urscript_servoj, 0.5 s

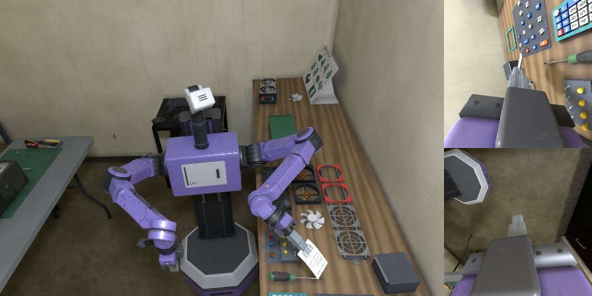R joints 124 19 64 68 -20 -110 -12, 578 -112 984, 0 0 -100, 100 -1 0, 0. L joints 146 46 42 116 -79 -107 49, 554 341 1004, 55 63 -55, -40 -38 -84, 0. Torso joints 610. Base. Camera 1177 101 1964, -78 -1 -62, 5 100 -8
servoj([2.1645, 0.3314, 1.1110, 1.1848, -0.3449, -1.9271, -0.2085]) # right
rq_move(255) # right
servoj([2.5569, 0.7971, 0.7253, 2.0226, -1.3868, -1.8671, 0.8508]) # left
rq_move(254) # left
set_torso([0.610])
set_base([0.000, 0.000, 0.0000])

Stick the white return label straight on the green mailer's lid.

rq_move(254) # right
servoj([2.5052, 0.6596, 0.9401, 2.1343, -1.3563, -1.7177, 0.7577]) # left
rq_move(255) # left
set_base([0.000, 0.000, 0.0003])
